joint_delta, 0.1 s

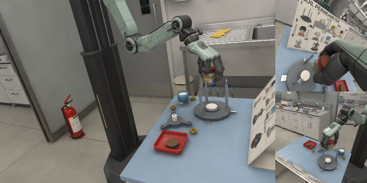R joints 7 16 97 -7 -76 10, 680 -77 179, 1 0 -100, 95 -30 1, 51, tips 20 20 149, 31 90 150, 8 91 150, -13 51 68. Torso joints 826. Base. Camera 1067 -914 562, -65 65 -40, 75 64 -19

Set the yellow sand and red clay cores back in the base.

R500501500501499500485t500513499i499494500m500494499r500500500 B500500500
